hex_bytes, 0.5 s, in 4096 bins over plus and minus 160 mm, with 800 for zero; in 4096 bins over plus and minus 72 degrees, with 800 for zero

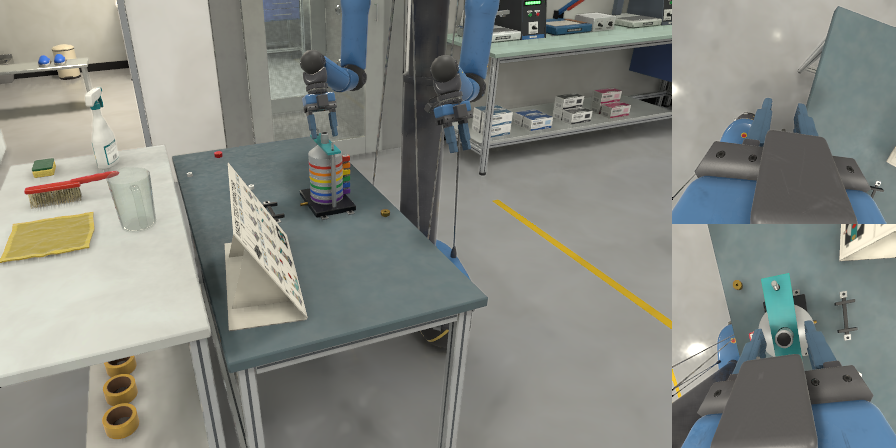R -50 580 1646, 14 90 -41, -94 -1 -34, 57. L 339 568 1473, 19 90 -39, -90 1 -43, 34. Base. Camera 822, -1 48 88, 100 2 0

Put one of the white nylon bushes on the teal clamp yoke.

7659AA64B7B18098B1703800800800800800800A3E800800800
